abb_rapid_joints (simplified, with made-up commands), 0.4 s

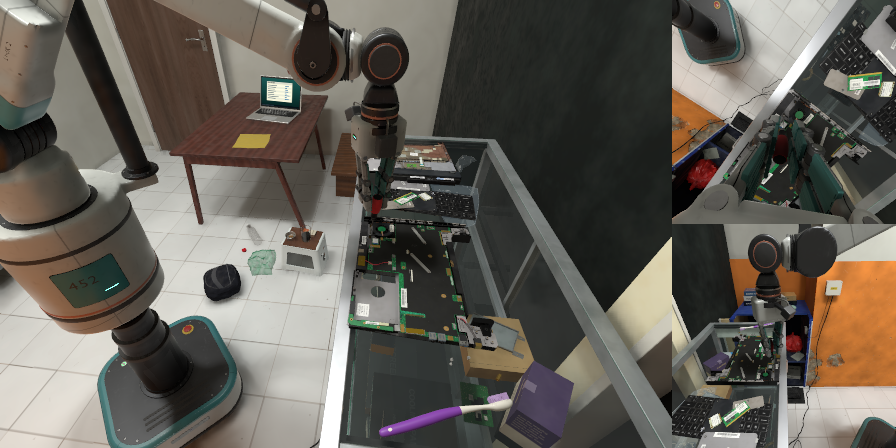R joints -47 43 115 0 90 69, 531 540 1104, 1 0 -100, 37 93 0, 20. Torso joints 206. Camera 910 151 1462, -62 48 -63, 61 79 0
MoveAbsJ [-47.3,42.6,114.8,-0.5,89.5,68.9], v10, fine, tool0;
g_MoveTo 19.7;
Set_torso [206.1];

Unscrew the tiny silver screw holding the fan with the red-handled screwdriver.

MoveAbsJ [-47.1,42.6,115.1,0.1,89.8,18.4], v10, fine, tool0;
g_MoveTo 0.2;
